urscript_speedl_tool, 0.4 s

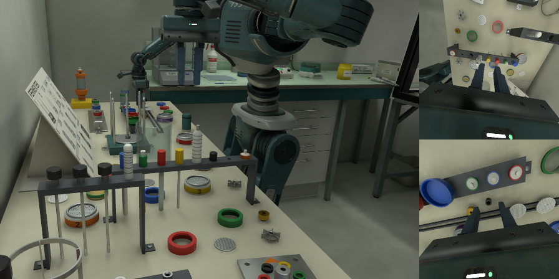R -310 393 1644, 0 100 1, -32 0 95, 42. L -36 117 733, 1 100 -1, -97 0 -26, 22. Base. Camera 449, 2 32 95, 100 -5 0

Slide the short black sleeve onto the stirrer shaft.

speedl(in_tool([-0.003, -0.006, 0.063, 0.02, 0.00, -0.02]), a=5) # right
rq_move(157) # right
speedl(in_tool([0.000, 0.000, 0.000, 0.00, 0.00, 0.00]), a=5) # left
rq_move(205) # left
set_base([0.000, 0.000, 0.000])
